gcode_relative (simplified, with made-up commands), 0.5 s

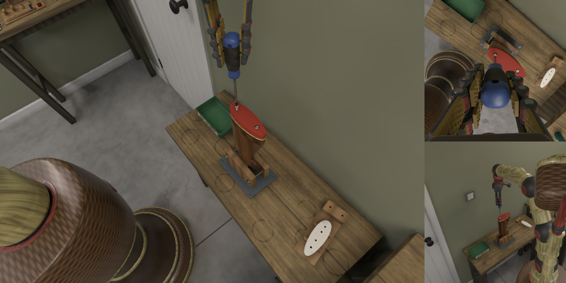R 564 -284 505, 1 0 -100, 39 -92 1, 30. Base. Camera 267 -522 813, 32 40 -86, 62 -78 -13

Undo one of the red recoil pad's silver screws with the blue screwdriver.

G91 G1 X-1.2 Y-0.3 Z-0.1 A0.5 B-0.4 C-61.6 S0.0
